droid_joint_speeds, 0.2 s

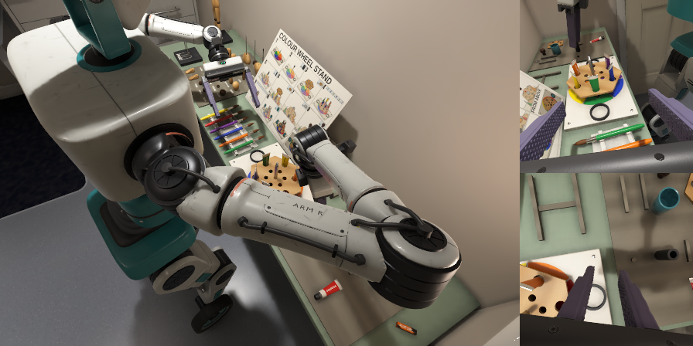R joints 105 65 -125 133 -115 73 102, 374 -295 110, 22 -13 -97, -49 -87 1, 37. L joints 60 57 -77 97 136 -64 91, 384 97 165, -25 -85 -47, -96 28 0, 128. Torso joints 373. Base. Camera -13 -482 787, 38 44 -82, 77 -63 2

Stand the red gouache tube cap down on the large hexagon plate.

[0.10, 0.85, -0.05, -0.82, 1.29, -0.08, -2.41, 0.71, 0.00, 0.00, 0.00, 0.00, 0.00, 0.00, 0.00, 0.00, 0.000, 0.000, 0.000, 0.00]
